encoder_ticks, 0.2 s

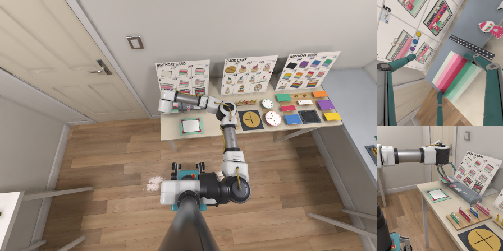R joints 92 7 -89 83 -127 80 75, 663 143 74, 57 4 -82, -82 -6 -57, 145, tips 0 -79 199, 69 39 199, -69 38 200. Torso joints 285. Base. Camera 112 -4 984, 36 0 -93, -2 -100 0
3096,2128,1033,2996,604,2959,2904,145,0,-79,199,69,39,199,-69,38,200,285,0,0,2048

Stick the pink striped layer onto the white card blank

3095,2128,1030,2997,600,2957,2906,129,0,-73,199,62,36,200,-62,35,200,285,0,0,2048
